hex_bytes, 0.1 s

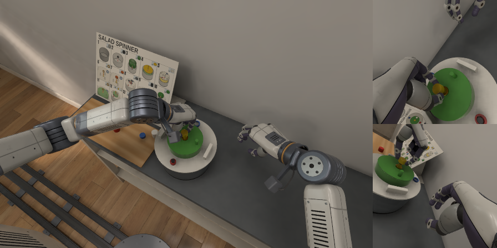R 177 555 289, -18 94 30, -48 -35 81, 27, tips 15 26 124, 24 68 126, 6 68 125, -9 40 66, -21 39 60. L -18 567 346, 0 100 -1, -81 -1 -59, 10, tips 15 -28 124, 16 -61 125, 7 -45 63, -10 -43 56, -22 -42 51. Base. Camera 753, -2 83 55, 100 2 0

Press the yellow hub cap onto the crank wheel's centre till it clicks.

800800800800800800B9E8008008008008008008008008008008008008008008007FE803829800800800FFF800800800800800800800800800800800800800800800800800800
